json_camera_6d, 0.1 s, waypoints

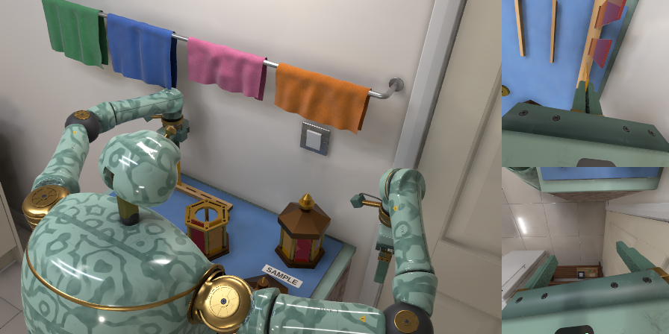R 301 209 1153, -3 80 59, 33 -55 76, 110. L -251 -36 1670, -4 80 59, 52 -49 70, 3. Base. Camera 1119, 4 -80 -60
{"right": {"position": [0.301, 0.209, 1.153], "rotation": [-0.942, -0.221, 0.251, 0.333, -0.552, 0.764], "gripper": 0.110}, "left": {"position": [-0.251, -0.036, 1.670], "rotation": [-0.856, -0.334, 0.394, 0.515, -0.494, 0.700], "gripper": 0.003}, "base": [0.000, 0.000, 0.000]}

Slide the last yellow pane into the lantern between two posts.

{"right": {"position": [0.301, 0.209, 1.153], "rotation": [-0.944, -0.224, 0.243, 0.329, -0.557, 0.763], "gripper": 0.110}, "left": {"position": [-0.250, -0.046, 1.660], "rotation": [-0.850, -0.341, 0.401, 0.525, -0.494, 0.693], "gripper": 0.000}, "base": [0.000, 0.000, 0.001]}
